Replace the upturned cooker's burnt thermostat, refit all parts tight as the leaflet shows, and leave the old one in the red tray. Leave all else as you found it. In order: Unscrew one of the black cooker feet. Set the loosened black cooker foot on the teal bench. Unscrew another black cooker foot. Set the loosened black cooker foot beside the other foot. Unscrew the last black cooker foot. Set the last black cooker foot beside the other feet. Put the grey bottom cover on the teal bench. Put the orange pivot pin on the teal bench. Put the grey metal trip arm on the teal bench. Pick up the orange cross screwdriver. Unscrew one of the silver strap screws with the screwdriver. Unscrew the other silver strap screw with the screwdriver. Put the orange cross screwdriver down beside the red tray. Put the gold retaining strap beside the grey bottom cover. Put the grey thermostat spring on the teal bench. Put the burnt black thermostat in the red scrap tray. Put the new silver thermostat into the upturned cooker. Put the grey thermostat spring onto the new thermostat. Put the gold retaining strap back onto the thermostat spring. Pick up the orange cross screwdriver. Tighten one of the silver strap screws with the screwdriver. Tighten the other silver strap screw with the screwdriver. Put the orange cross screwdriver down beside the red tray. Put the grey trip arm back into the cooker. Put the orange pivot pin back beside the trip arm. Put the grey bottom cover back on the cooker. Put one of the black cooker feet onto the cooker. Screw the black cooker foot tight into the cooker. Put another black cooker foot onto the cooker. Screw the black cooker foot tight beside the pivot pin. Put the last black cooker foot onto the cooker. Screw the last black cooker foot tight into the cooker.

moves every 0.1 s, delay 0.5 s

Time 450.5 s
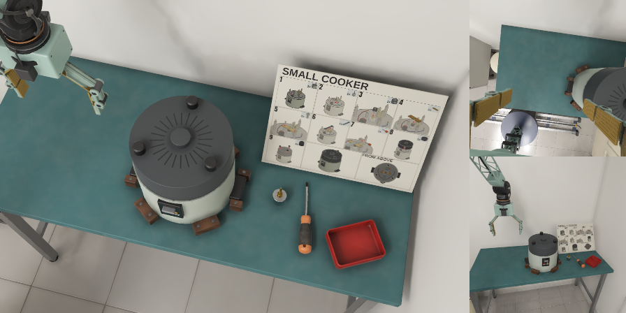C564 R400773414500600500597500477176e349613341

hold
R499500500
R498500500 B500498500
R496500501 B500497500
R495500501 B500495500
R493500502 B500493500
R493500502 B500492500
R492500502 B500490500
R489500503 B500489500
R488500503 B500488500
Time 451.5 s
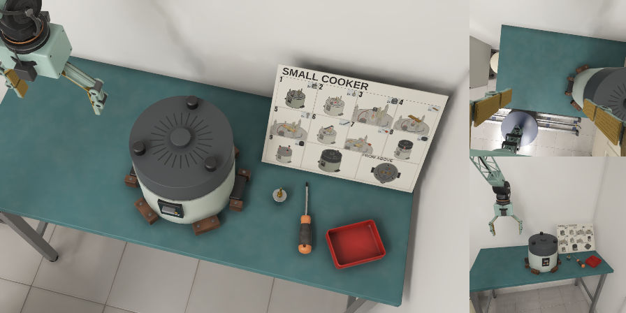C564 R400773414500600500597500477176e349612341

R487500503 B500487500
R486499503 B500486500
R486500503 B500485500
R485500503 B500484500
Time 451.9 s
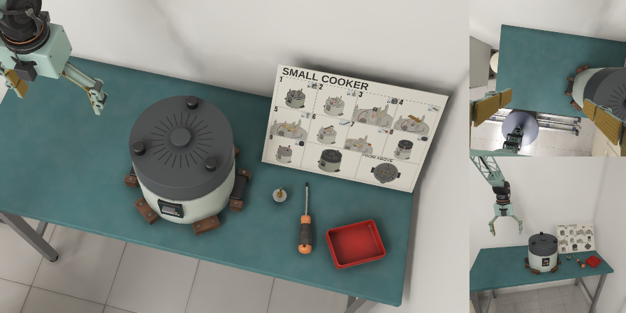C564 R400774414500600500597500477176e350612340

R484500504 B500484500
R483500504 B500483500
R483501504 B500483500
R484500503 B500483500
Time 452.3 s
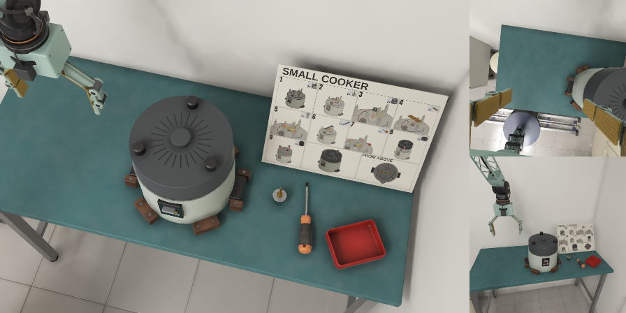C564 R400773414500600500597500477176e352611339

R484500504 B500483500
R484500504 B500483501
R485500504 B500484501
R485499503 B500485500
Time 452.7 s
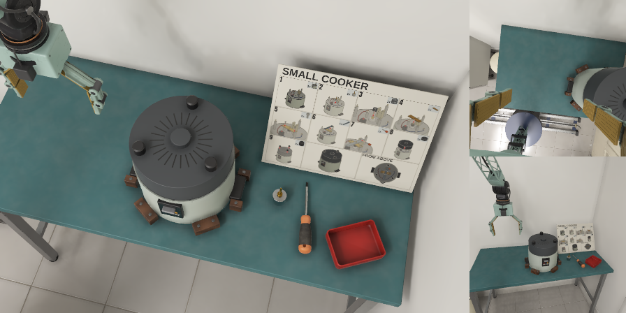C564 R400773414501600500597499477176e355610338

R485499503 B500486500
R487500503 B500486500
R488500503 B500487500
R489500503 B500488500
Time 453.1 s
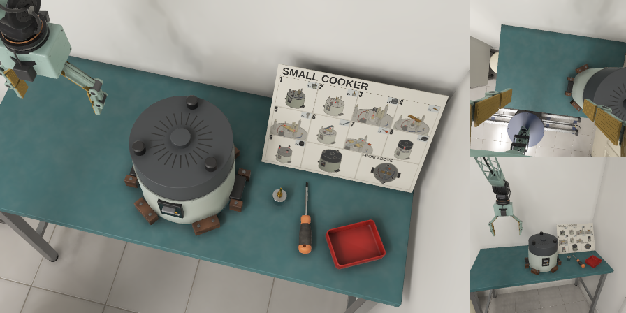C564 R400774414501600500597499477176e359609338

R490500502 B500490500
R491500502 B500491500
R492500501 B500492500
R494500501 B500494500
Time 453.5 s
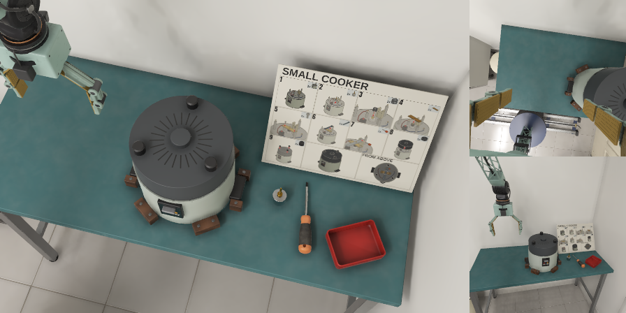C564 R400773414501600500597499477176e362608337

R496501501 B500496500
R497500501 B500497500
hold
hold
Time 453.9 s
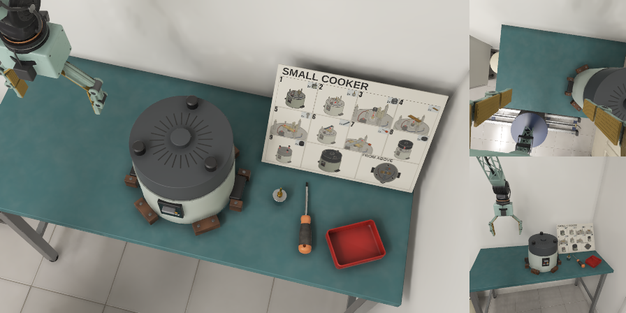C564 R400773414500600500597500477176e364608336

hold
R500486500500506500500
R501471500500514500460
R501458499500525500460
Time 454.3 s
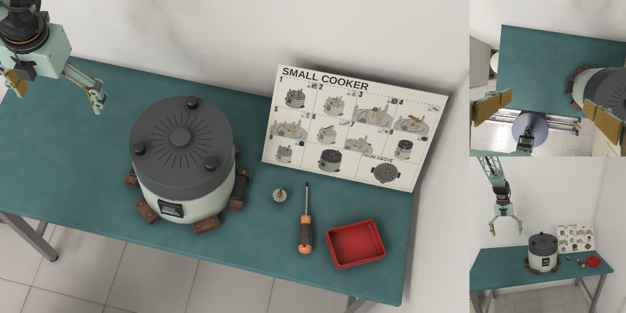C564 R400773414500600500597500477176e365608336

R503455499500534500460
R505452497499538500460
R506451496499539501460
R509453496500539501460
